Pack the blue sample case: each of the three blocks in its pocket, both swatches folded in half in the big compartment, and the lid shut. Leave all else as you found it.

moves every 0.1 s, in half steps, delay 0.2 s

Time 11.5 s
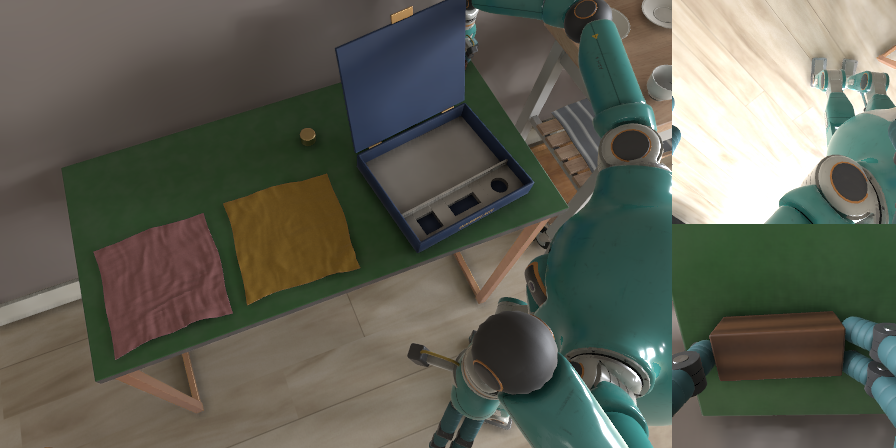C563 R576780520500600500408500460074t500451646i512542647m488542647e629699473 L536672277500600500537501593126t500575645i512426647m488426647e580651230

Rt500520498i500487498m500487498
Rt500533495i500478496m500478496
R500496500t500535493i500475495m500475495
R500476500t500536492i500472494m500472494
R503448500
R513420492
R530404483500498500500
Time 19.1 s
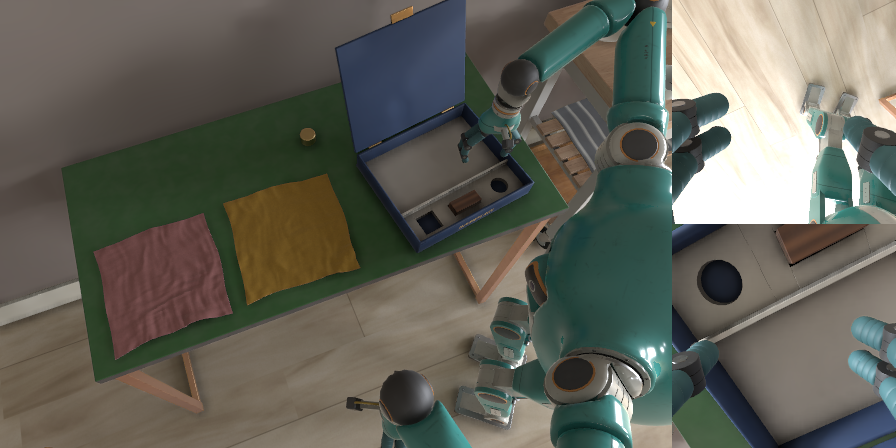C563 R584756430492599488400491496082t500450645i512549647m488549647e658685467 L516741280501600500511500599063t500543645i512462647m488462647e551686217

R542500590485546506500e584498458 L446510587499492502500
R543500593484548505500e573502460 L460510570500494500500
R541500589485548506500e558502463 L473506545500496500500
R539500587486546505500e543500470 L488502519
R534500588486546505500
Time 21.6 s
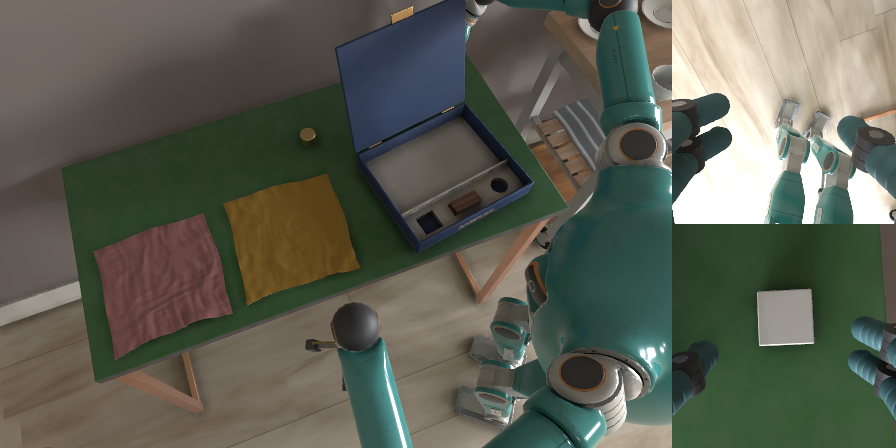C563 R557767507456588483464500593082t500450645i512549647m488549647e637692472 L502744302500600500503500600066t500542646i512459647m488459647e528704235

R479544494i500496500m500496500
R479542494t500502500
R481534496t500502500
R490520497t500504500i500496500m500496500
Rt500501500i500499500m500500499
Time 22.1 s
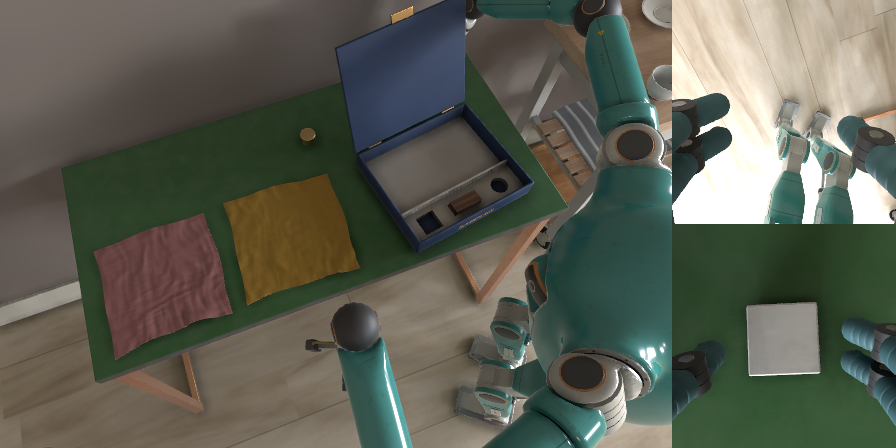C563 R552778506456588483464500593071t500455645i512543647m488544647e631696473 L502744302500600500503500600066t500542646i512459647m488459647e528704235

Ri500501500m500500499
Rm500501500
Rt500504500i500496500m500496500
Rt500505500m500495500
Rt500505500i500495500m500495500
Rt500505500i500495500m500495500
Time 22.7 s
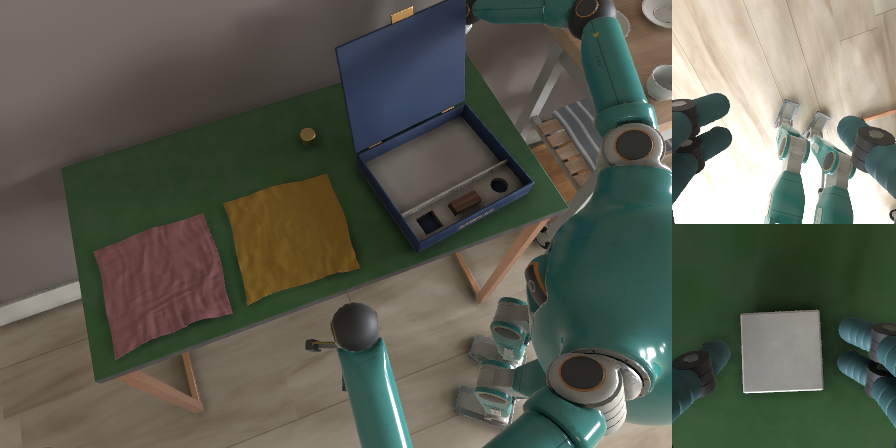C563 R551780505456588483464500593065t500458645i512540647m488541646e630697473 L502744302500600500503500600066t500542646i512459647m488459647e528704235

Rt500505500i500495500m500495500
Rt500505500i500495500m500495500
Rt500505500i500495500m500495500
Rt500505500i500495500m500495500
Rt500505500i500495500m500495500
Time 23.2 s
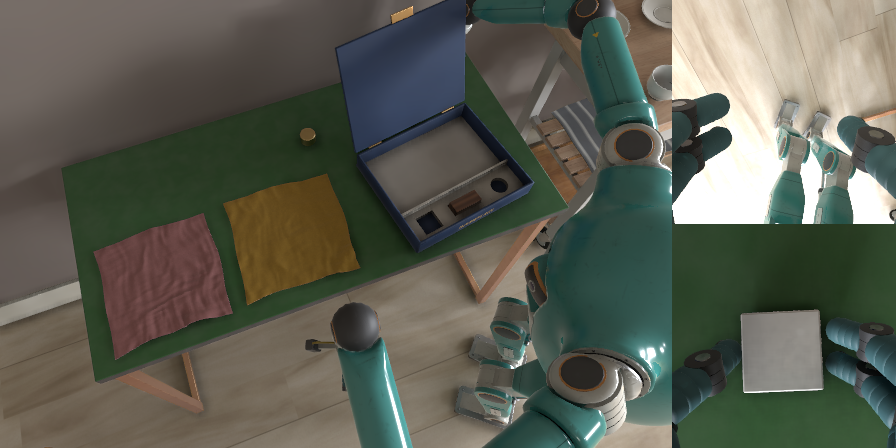C563 R551780505456588483464500593049t500466645i512532647m488533646e630697473 L502744302500600500503500600066t500542646i512459647m488459647e528704235

Rt500499500i500495500m500495500
Rt500506499i500496499
Rt500519495i500487497m500488497
Rt500531489i500479493m500480494
Rt500533486i500476492m500476492
R502496501t500533486i500474491m500475491
R512478504
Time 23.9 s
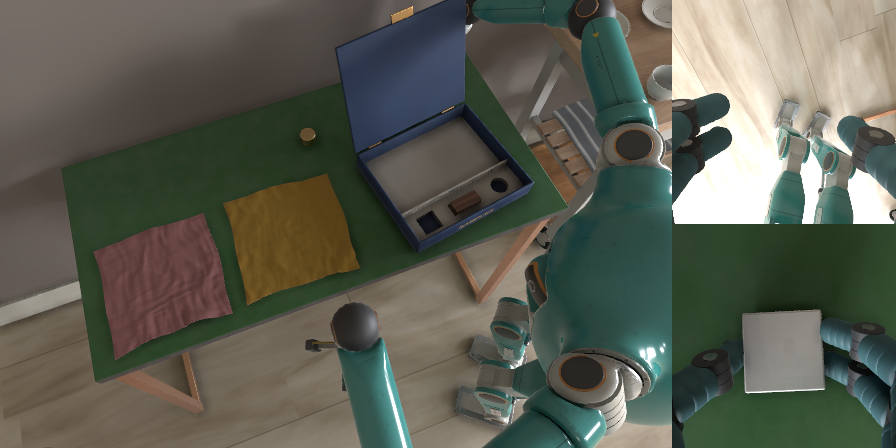C563 R551780505456588483464500593041t500470645i512529647m488529647e630697473 L502744302500600500503500600066t500542646i512459647m488459647e528704235

R526454509t500532487m500474491
R550436520
R573430530
R593446540
R607466541
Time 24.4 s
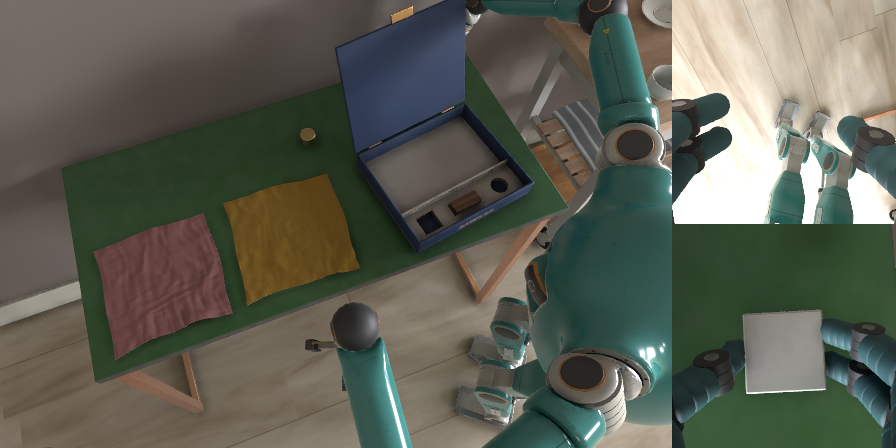C563 R557772508456588483464500593041t500471645i512529647m488529646e636693472 L502744302500600500503500600066t500542646i512459647m488459647e528704235

R612476512500494500500
R606476473500486500500
R588478431500480500500
R566484402500476500500e595486461
R549486389500472500500e586494460
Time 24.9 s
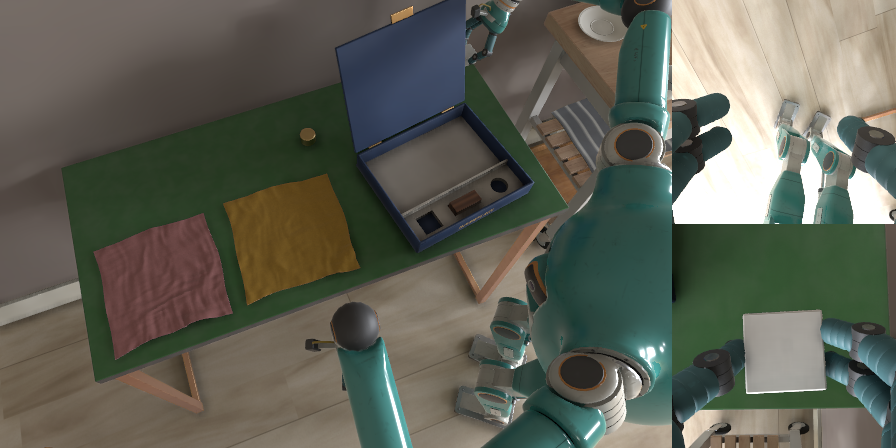C563 R587761510457588481458499591041t500471645i512529647m488529646e662686466 L502744302500600500503500600066t500542646i512459647m488459647e528704235

R537486385498472499500e571494459
R521488386500470497500e550494467
R501490386498464499500
R481494393498458499500
R467498405498454499500
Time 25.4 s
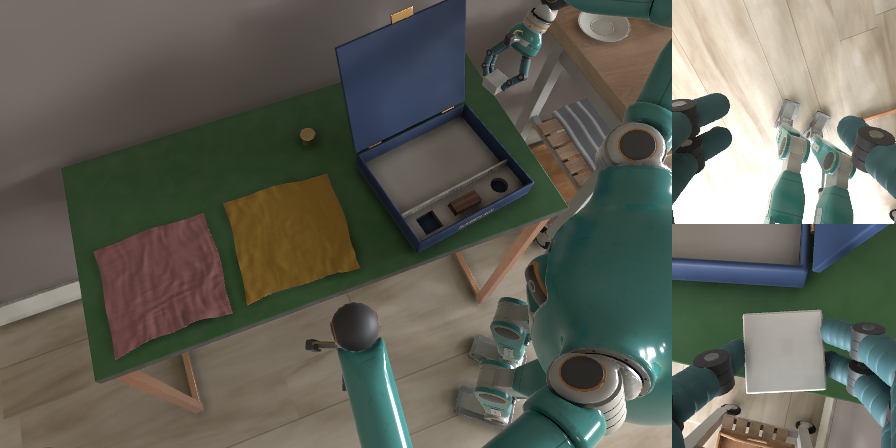C563 R598757479464589471435499576041t500471645i512529647m488529646e679685457 L502744302500600500503500600066t500542646i512459647m488459647e528704235

R448500410500452500500
R436500412500452500500
R431502412498454499500
R426502412498454499500
R424502412500452500500
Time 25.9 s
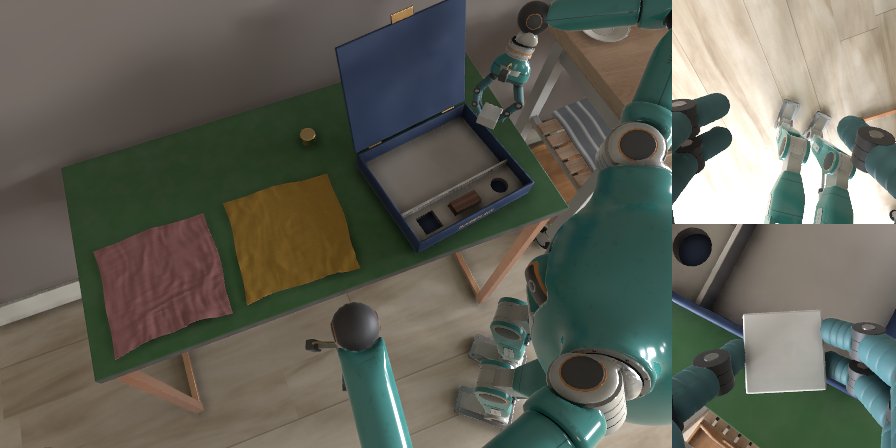C563 R588757455479589459411500545041t500471645i512529647m488529646e671685462 L502744302500600500503500600066t500542646i512459647m488459647e528704235

R425502410499452502500
R425502410499454502500e377508520
R426500412500454500500
R425500410500452500500
R426504412500454500500
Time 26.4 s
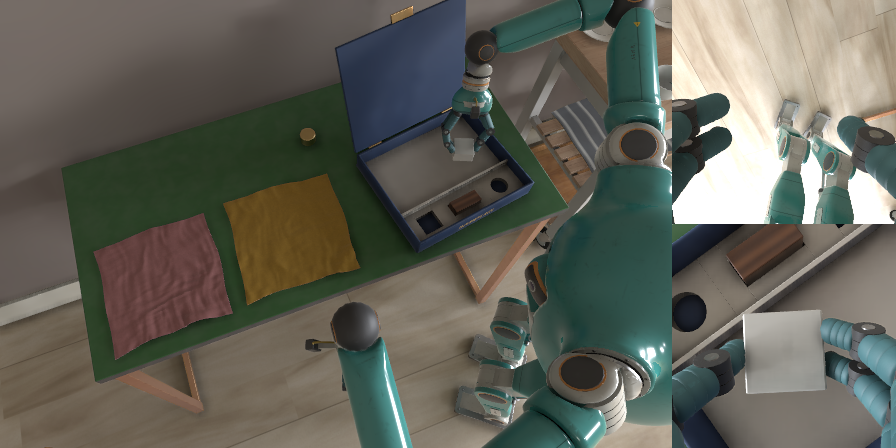C563 R569758430499588453400500502041t500471645i512529647m488529646e641688471 L502744302500600500503500600066t500542646i512459647m488459647e528704235

R429504411500454500500e363510469
R434508418500456500500e377508460
R450524437500468500500
R467540460499480502500
R485550484499490502500
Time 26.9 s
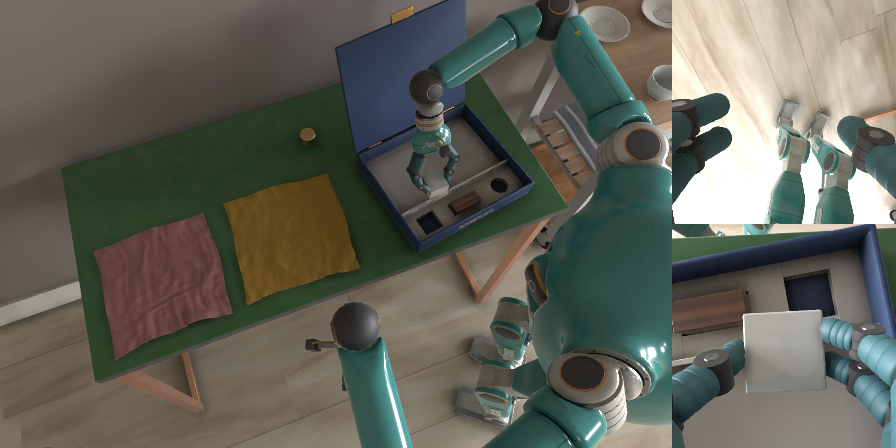C563 R550759407520588458409501459041t500471645i512529647m488529646e603690465 L502744302500600500503500600066t500542646i512459647m488459647e528704235

R495546496
R500528500
R500508500 L500500500
hold
hold
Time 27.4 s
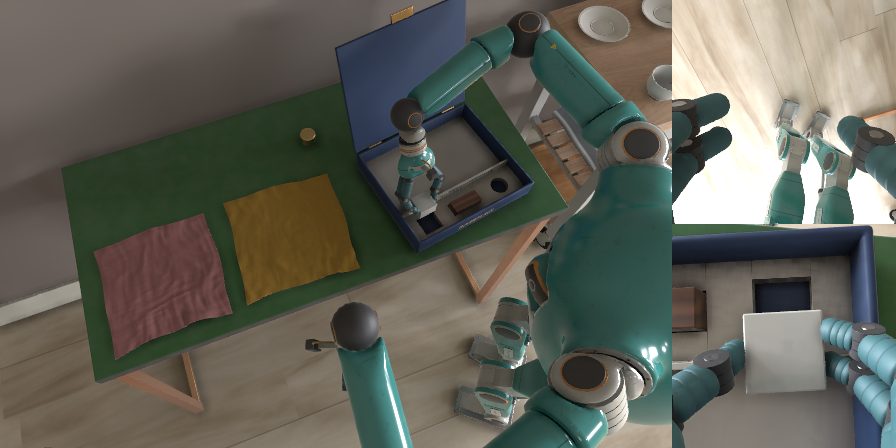C563 R545770401523588459413500450041t500471645i512529647m488529646e594697461 L502744302500600500503500600066t500542646i512459647m488459647e528704235

R510500487
R517500475
R519502469500502500500e497492498
R519506469
R514514478
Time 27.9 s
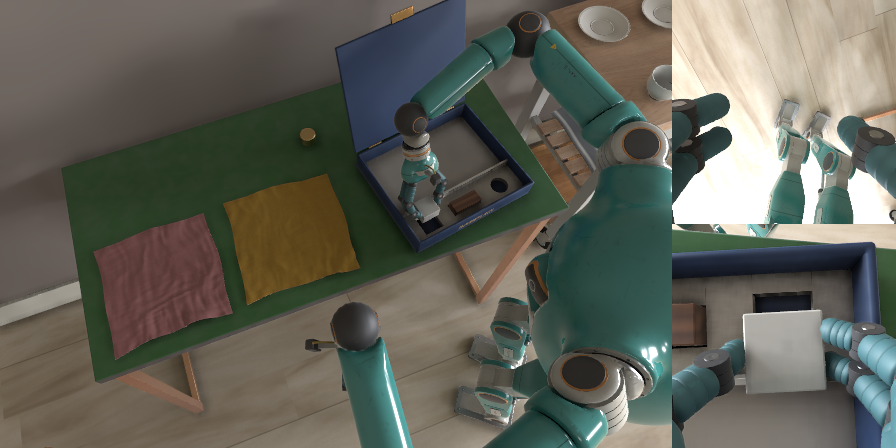C563 R548770396523588459413500451041t500471645i512529647m488529646e594696461 L502745302500600500503500600066t500542646i512459647m488459647e528704235

R506518489
R502514497
R500504500
hold
hold
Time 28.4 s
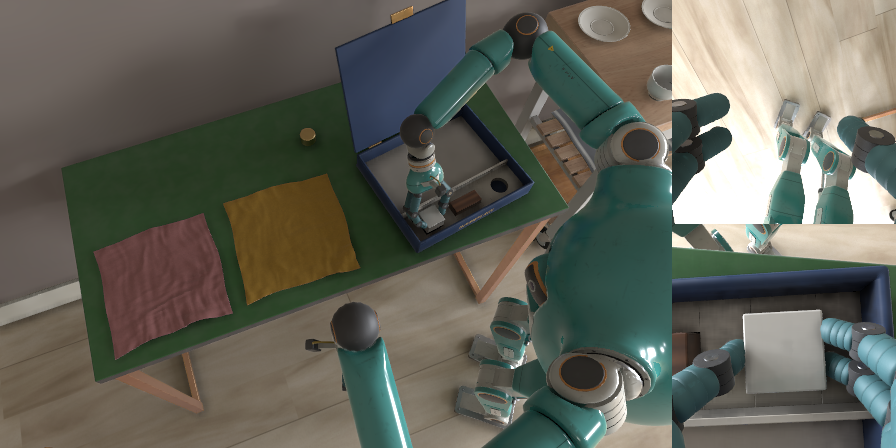C563 R550774393523588459413500451041t500471645i512529647m488529646e593697461 L502744302500600500503500600066t500542646i512459647m488459647e528704235

hold
R497502500
R497506500
R500508500
R500510500
R500510500
R500510500
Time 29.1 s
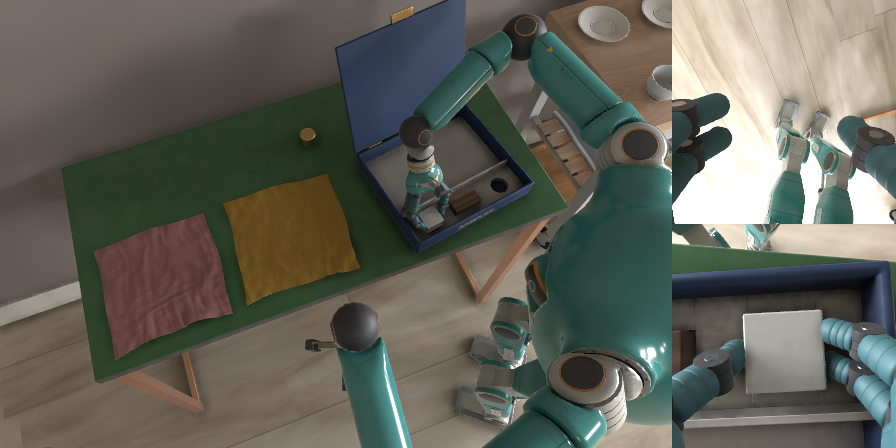C563 R550775393523588459413500451041t500471645i512529647m488529646e592698461 L502745302500600500503500600066t500542646i512459647m488459647e528704235

R500512500
R500512500
R500498500
hold
hold
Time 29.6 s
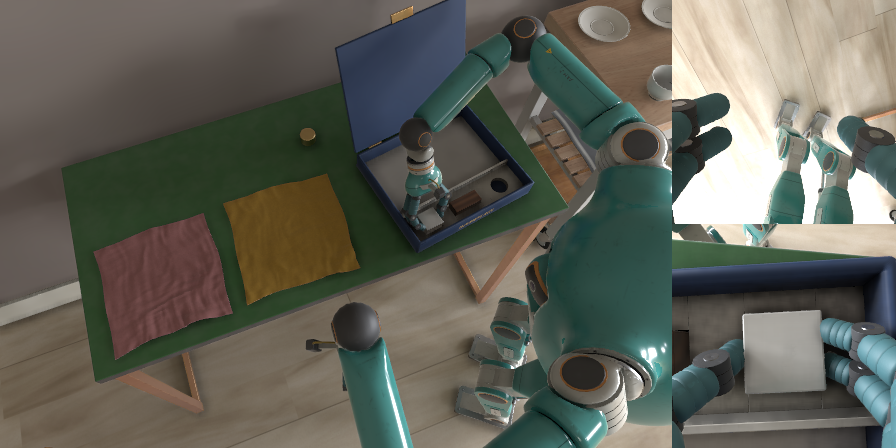C563 R550777393522588459413499451041t500471645i512529647m488529646e592699461 L502745302500600500503500600066t500542646i512459647m488459647e528704235

hold
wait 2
R502498501
hold
hold
R499498502
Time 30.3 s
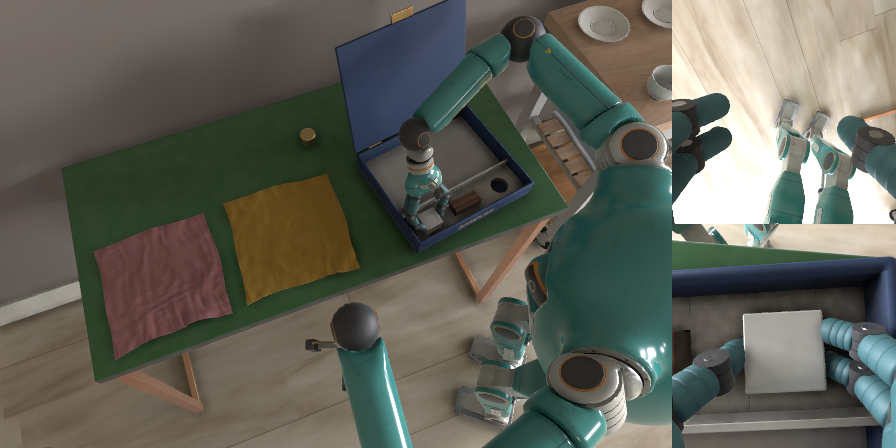C563 R550777393523588459413500451041t500471645i512529647m488529646e592699461 L502744302500600500503500600066t500542646i512459647m488459647e528704235

hold
R500498500
Rt500524492i500480494m500480495
Rt500509498i500493499m500493499
R500500500t500499500i500501500m500501500
Rt500498500i500502500m500502500
Rt500497500i500503500m500503500
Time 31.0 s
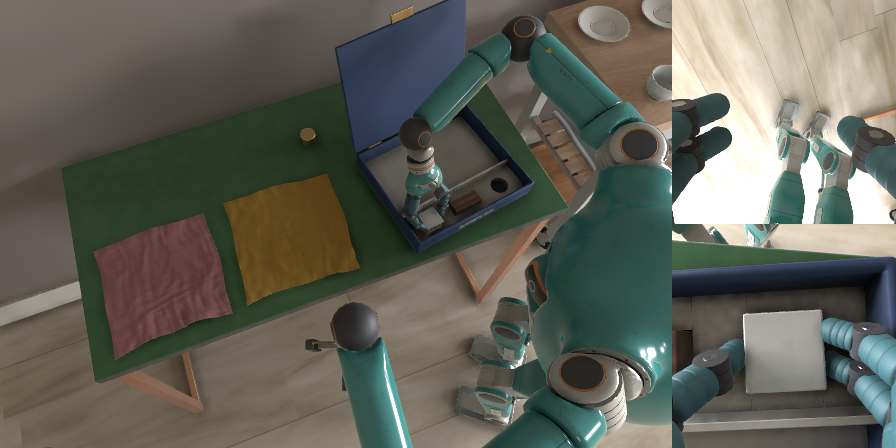C563 R550776393523588459413500451043t500470645i512530647m488530647e592699461 L502744302500600500503500600066t500542646i512459647m488459647e528704235

hold
hold
Rt500499500
R500496500t500499500i500501500
R500478500
R500452500
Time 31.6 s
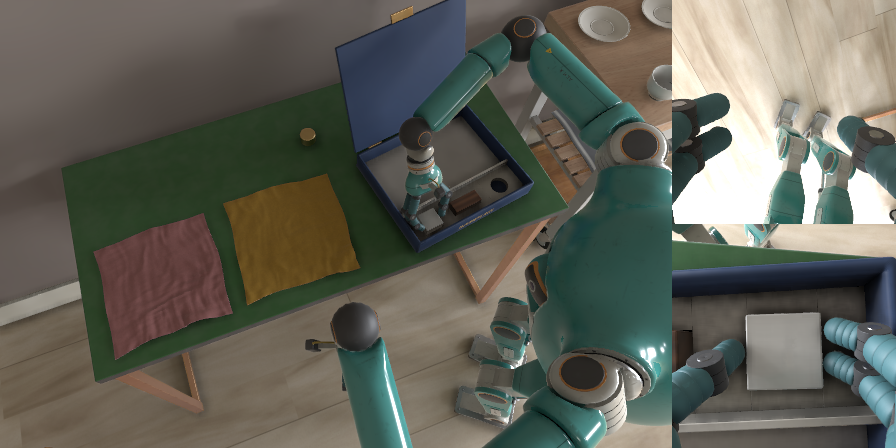C563 R550776393523588459413500451049t500467645i512533647m488533647e592699461 L502745302500600500503500600066t500542646i512459647m488459647e528704235

R501426498
R501412498e513456500
R501422498m500501500e511460498
R500444500e510476500
R500470500e506484499
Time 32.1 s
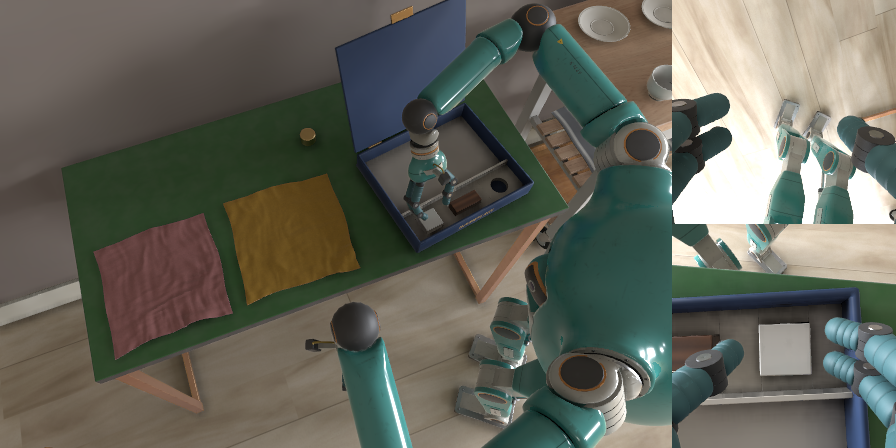C563 R550758393523589459413500451050t500466645i512533647m488533647e596690461 L502745302500600500503500600066t500542646i512459647m488459647e527705235

R500492500e503492500
Re500500500
hold
hold
hold
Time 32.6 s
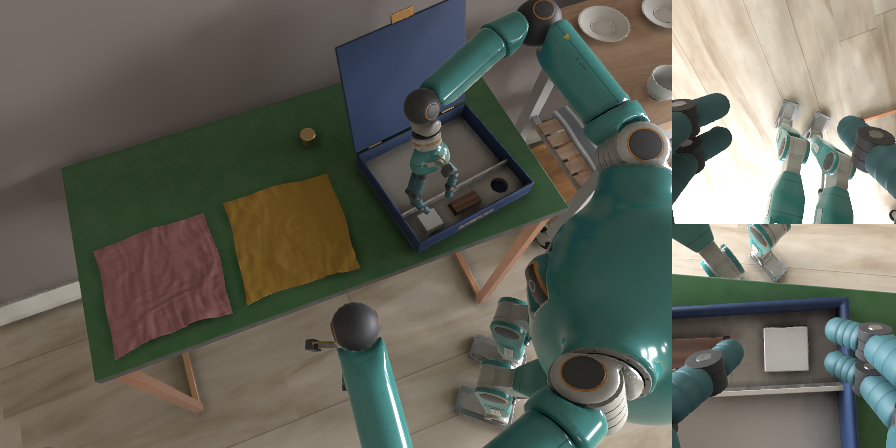C563 R550754393523588459413500451050t500466645i512533647m488533646e596688461 L502744302500600500503500600066t500542646i512459647m488459647e528704235

hold
B501501498
B503504491
B507509482
B511514472
B514518462
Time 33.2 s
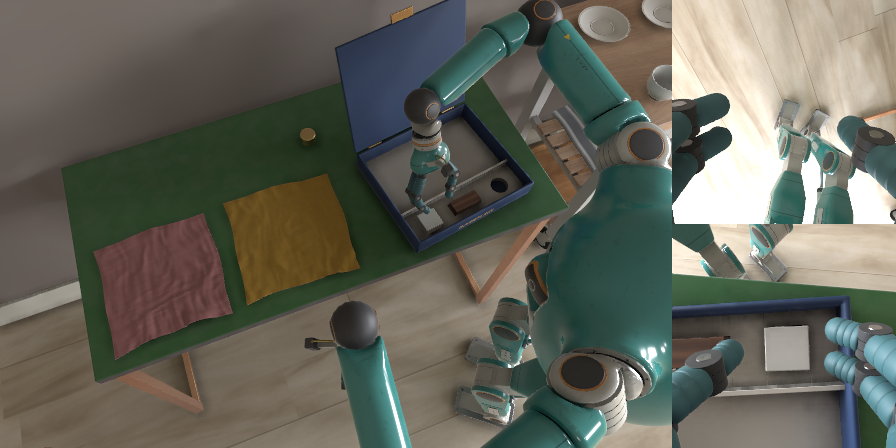C563 R550754394522588459412500453050t500466645i512533647m488533646e598688460 L500744304500600500505500600066t500542646i512459647m488459647e523704236

B518522454
B521526447
B523529440
B525530435
B528532430
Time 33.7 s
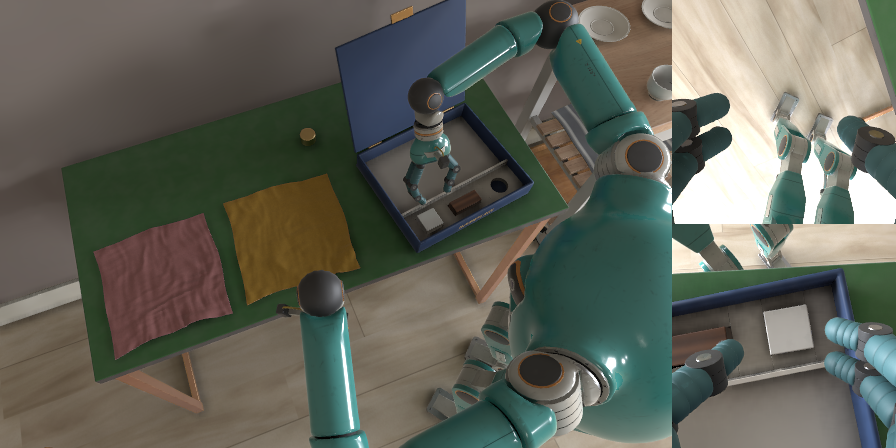C563 R549754399516588456406500466050t500466645i512533647m488533646e605688458 L486744317500600500519500598066t500542646i512459647m488459647e501704246

B529534427
B530535426
B530535426
B529534426
B528533428
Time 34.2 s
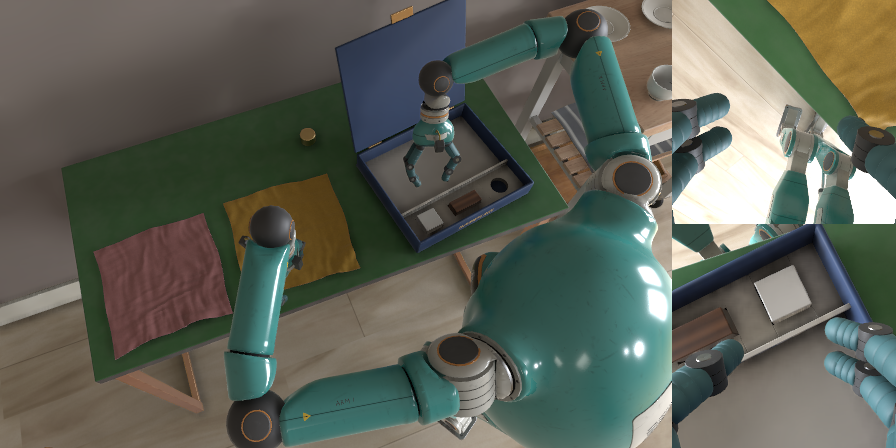C563 R548754410502588453400500495050t500466645i512533647m488533646e621688449 L464745350500600500547500588066t500542646i512459647m488459647e454704282

B527532432
B525530437
B523527442
B520524448
B517521456
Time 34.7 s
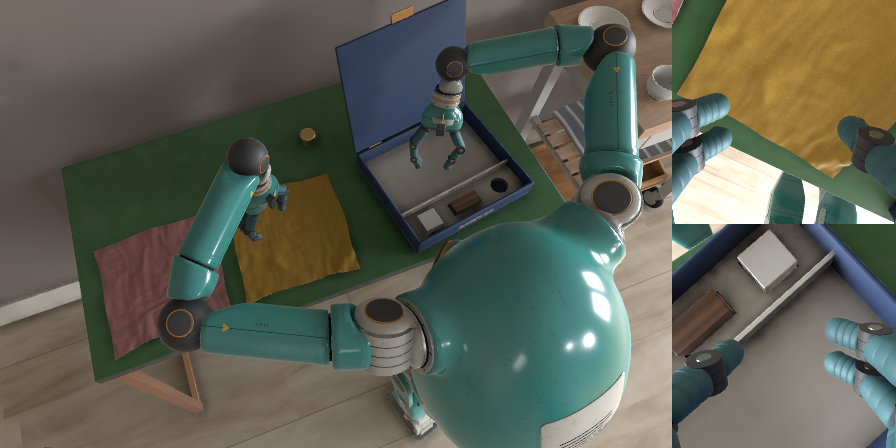C563 R550754420490588454402500521050t500466645i512533647m488533646e631688439 L454745384500600500568500573066t500542646i512459647m488459647e427704319

B513517465
B510512474
B506508484
B502503493
hold
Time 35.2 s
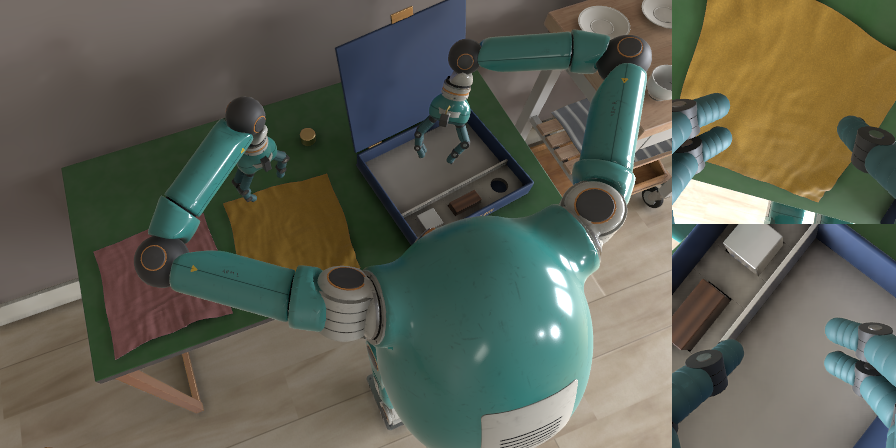C563 R553754425484588456406500534050t500466645i512533647m488533646e634688434 L452745402500600500577500563066t500542646i512459647m488459647e419704338

hold
hold
hold
R512494507502508497500 L507508520
R528484516508516493500 L517516543500498500500
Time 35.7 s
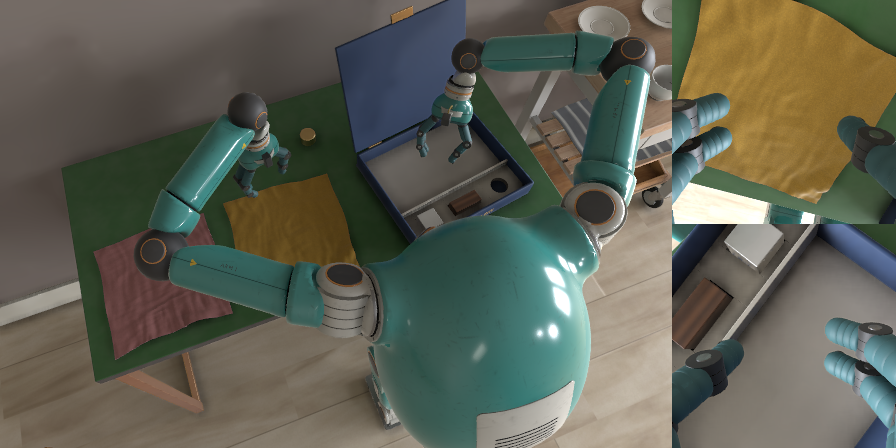C563 R553754425484588456406500535050t500466645i512533647m488533646e635688433 L453744403500600500578500562066t500542646i512459647m488459647e418704340

R545476527511526488500 L530526570500496500500e522514570
R556470532512534487500 L536534592500494500500e533514585
R563466536514538485500 L540538603502494501500
R565464537515540484500 L541540604502494501500
R565464537516540482500 L541542604502494501500
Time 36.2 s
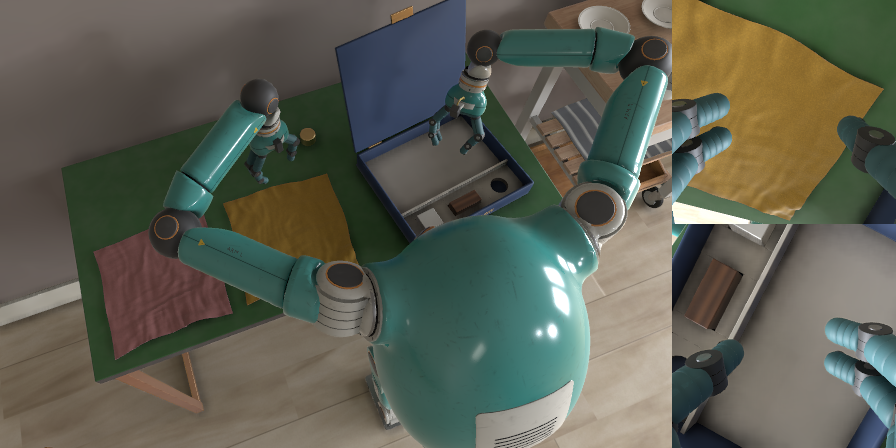C563 R562749430483593466415503552050t500466645i512533647m488533646e643684428 L458750418500600499576500564066t500542646i512459647m488459647e423707354

R565464537516540482500 L541542604503492500500
R565464537516540482500 L540540603503494500500
R563466536515538484500 L538536596502494501500
R561468536515538484500e523484473 L530528576
R557468533515536484500 L520520553503496500500
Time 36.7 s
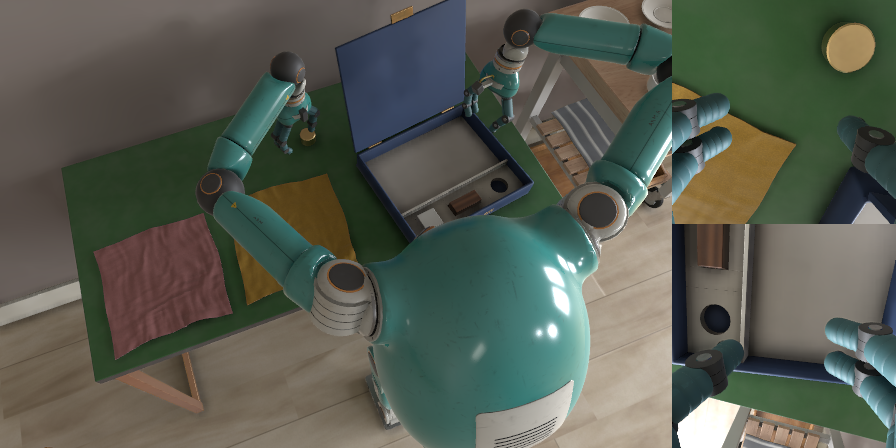C563 R580740441489598486441505581050t500466645i512533647m488533646e655679419 L469761446500600499573500569066t500542646i512459647m488459647e440714378

R545474527512528487500 L508510526503498500500
R531482519509520492500 L501502508
R516492509504510495500
hold
hold
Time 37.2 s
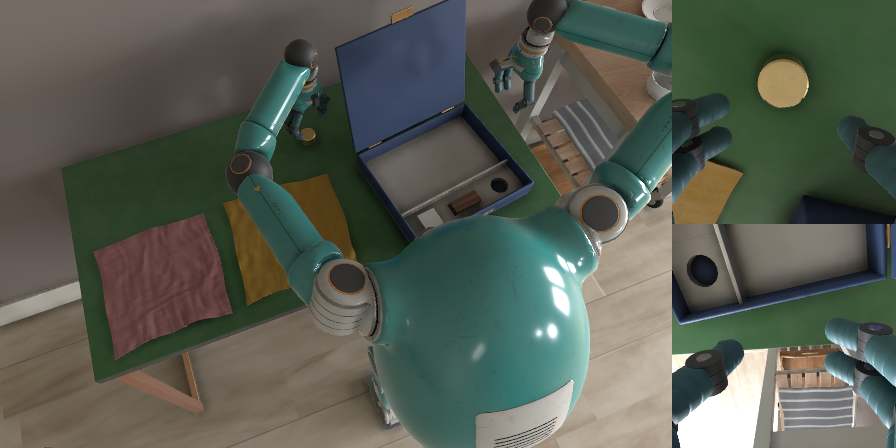C563 R594732450500600500468500595050t500466645i512533647m488533646e660676413 L474766458500600500571500571066t500542646i512459647m488459647e450715388

L494516505
L488534509
R500500500 L491546508
L492548507
L498546503
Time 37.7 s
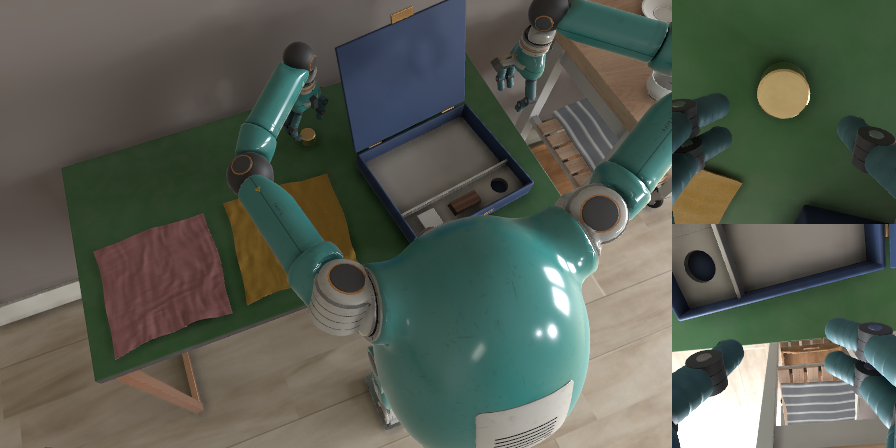C563 R594732450500600500468500595050t500466645i512533647m488533646e660676414 L472769459500600500571500571066t500542646i512459647m488459647e451717388

L499538502
L500522500
hold
hold
Lt500496500i500504500m500504500
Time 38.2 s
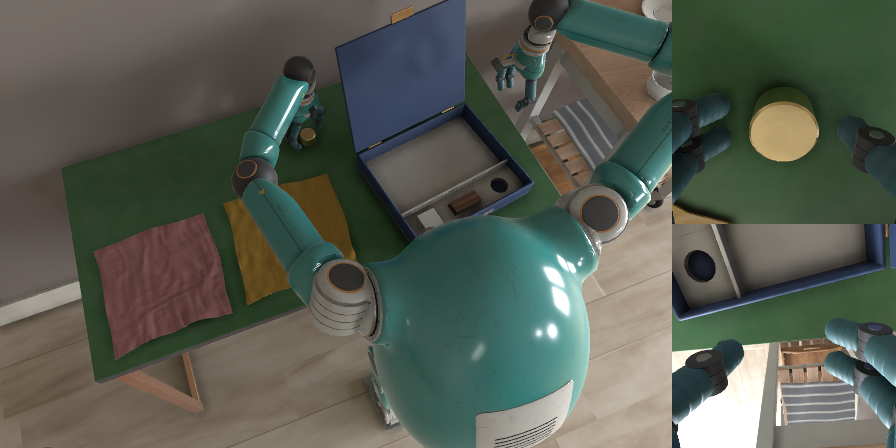C563 R594732450500600500468500595050t500466645i512533647m488533646e660676414 L471780460500600500571500571066t500542646i512459647m488459647e452722388

L500500500t500495500i500505500m500505500
Lt500495500i500505500m500505500
Lt500495500i500505500m500505500
Lt500495500i500505500m500505500
Lt500495500i500505500m500505500
Lt500495500i500505500m500505500
